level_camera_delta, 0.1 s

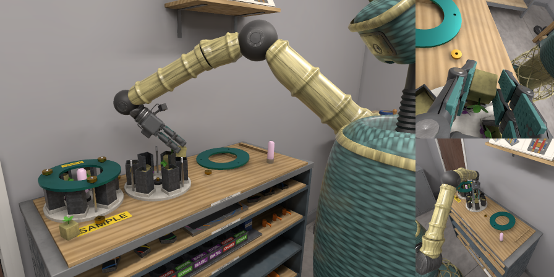R -111 314 1008, 74 67 5, 19 -14 -97, 35. Base. Camera 1362, 0 28 96, 100 0 0

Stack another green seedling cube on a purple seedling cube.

R500506500500500500496 B500500500
